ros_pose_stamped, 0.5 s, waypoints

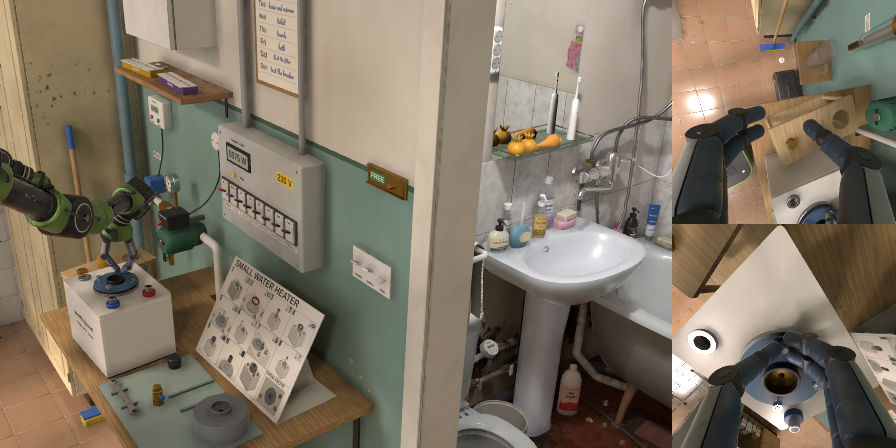R 591 127 236, 0 0 -100, 74 -67 0, 3, tips 0 -11 146, 12 8 147, -12 10 147. L 550 440 322, 31 14 -94, 87 -44 22, 42, tips 0 30 146, 12 -28 146, -12 -29 147. Base. Camera -408 -1610 1207, 68 62 -40, 67 -74 1
right_pose: {position: {x: 0.5908, y: 0.1266, z: 0.2356}, orientation: {x: 0.915, y: 0.404, z: 0.001, w: 0.002}}
right_gripper: {position: 0.0032}
right_thumb: {thumb_x: 0.0000, thumb_y: -0.0112, thumb_z: 0.1460}
right_index: {index_x: 0.0115, index_y: 0.0082, index_z: 0.1467}
right_middle: {middle_x: -0.0115, middle_y: 0.0099, middle_z: 0.1474}
left_pose: {position: {x: 0.5501, y: 0.4400, z: 0.3215}, orientation: {x: 0.830, y: 0.529, z: 0.173, w: 0.025}}
left_gripper: {position: 0.0416}
left_thumb: {thumb_x: 0.0000, thumb_y: 0.0300, thumb_z: 0.1456}
left_index: {index_x: 0.0115, index_y: -0.0285, index_z: 0.1464}
left_middle: {middle_x: -0.0115, middle_y: -0.0289, middle_z: 0.1466}
base: {forward: 0.0000, left: 0.0000, turn_left: 0.000}

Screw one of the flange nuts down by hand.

right_pose: {position: {x: 0.5908, y: 0.1263, z: 0.2344}, orientation: {x: 1.000, y: -0.025, z: 0.000, w: 0.005}}
right_gripper: {position: 0.0000}
right_thumb: {thumb_x: 0.0000, thumb_y: -0.0056, thumb_z: 0.1437}
right_index: {index_x: 0.0115, index_y: 0.0046, index_z: 0.1452}
right_middle: {middle_x: -0.0115, middle_y: 0.0037, middle_z: 0.1454}
left_pose: {position: {x: 0.5501, y: 0.4397, z: 0.3215}, orientation: {x: 0.831, y: 0.529, z: 0.173, w: 0.024}}
left_gripper: {position: 0.0420}
left_thumb: {thumb_x: 0.0000, thumb_y: 0.0299, thumb_z: 0.1450}
left_index: {index_x: 0.0115, index_y: -0.0287, index_z: 0.1464}
left_middle: {middle_x: -0.0115, middle_y: -0.0290, middle_z: 0.1467}
base: {forward: 0.0001, left: 0.0001, turn_left: 0.000}
